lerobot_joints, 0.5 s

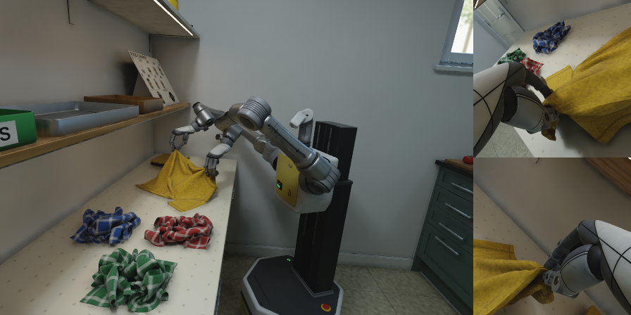R joints 93 88 -66 109 -106 66 -130, 627 -307 970, 28 -1 -96, 96 -2 28, 0, tips 18 47 132, 22 64 135, 8 55 137, -11 53 131. L joints 131 21 -93 93 -82 98 -50, 473 -96 906, 8 5 -100, -77 -63 -10, 0, tips 20 -57 130, 24 -74 134, 2 -57 137, -12 -60 131. Torso joints 460. Base. Camera 752 1070 1313, -31 -91 -26, -95 30 7
{"right_j1.pos": 92.6, "right_j2.pos": 88.1, "right_j3.pos": -66.1, "right_j4.pos": 109.0, "right_j5.pos": -106.1, "right_j6.pos": 65.9, "right_j7.pos": -129.6, "right_grip.pos": 0, "right_thumb_x.pos": 18.1, "right_thumb_y.pos": 46.5, "right_thumb_z.pos": 132.0, "right_index_x.pos": 22.5, "right_index_y.pos": 63.9, "right_index_z.pos": 134.7, "right_middle_x.pos": 7.6, "right_middle_y.pos": 55.1, "right_middle_z.pos": 137.0, "right_ring_x.pos": -11.4, "right_ring_y.pos": 52.7, "right_ring_z.pos": 131.0, "left_j1.pos": 131.0, "left_j2.pos": 21.0, "left_j3.pos": -92.7, "left_j4.pos": 93.2, "left_j5.pos": -82.0, "left_j6.pos": 97.9, "left_j7.pos": -49.7, "left_grip.pos": 0, "left_thumb_x.pos": 20.0, "left_thumb_y.pos": -57.1, "left_thumb_z.pos": 129.9, "left_index_x.pos": 24.5, "left_index_y.pos": -74.3, "left_index_z.pos": 134.0, "left_middle_x.pos": 2.1, "left_middle_y.pos": -56.6, "left_middle_z.pos": 137.1, "left_ring_x.pos": -11.9, "left_ring_y.pos": -59.9, "left_ring_z.pos": 131.0, "t1.pos": 460.4, "forward.pos": 0.0, "left.pos": 0.0, "turn_left.pos": 0.0}

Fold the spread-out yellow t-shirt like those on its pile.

{"right_j1.pos": 95.5, "right_j2.pos": 87.3, "right_j3.pos": -64.4, "right_j4.pos": 110.8, "right_j5.pos": -107.6, "right_j6.pos": 69.6, "right_j7.pos": -126.4, "right_grip.pos": 0, "right_thumb_x.pos": 22.0, "right_thumb_y.pos": 77.3, "right_thumb_z.pos": 115.1, "right_index_x.pos": 21.4, "right_index_y.pos": 43.5, "right_index_z.pos": 125.7, "right_middle_x.pos": 5.5, "right_middle_y.pos": 40.0, "right_middle_z.pos": 127.9, "right_ring_x.pos": -11.4, "right_ring_y.pos": 52.7, "right_ring_z.pos": 131.0, "left_j1.pos": 134.0, "left_j2.pos": 27.8, "left_j3.pos": -91.5, "left_j4.pos": 99.0, "left_j5.pos": -87.1, "left_j6.pos": 96.8, "left_j7.pos": -57.7, "left_grip.pos": 0, "left_thumb_x.pos": 21.8, "left_thumb_y.pos": -81.4, "left_thumb_z.pos": 115.2, "left_index_x.pos": 23.5, "left_index_y.pos": -59.1, "left_index_z.pos": 129.5, "left_middle_x.pos": 5.7, "left_middle_y.pos": -40.8, "left_middle_z.pos": 128.7, "left_ring_x.pos": -11.3, "left_ring_y.pos": -61.6, "left_ring_z.pos": 131.5, "t1.pos": 460.4, "forward.pos": 0.0, "left.pos": 0.0, "turn_left.pos": 0.0}
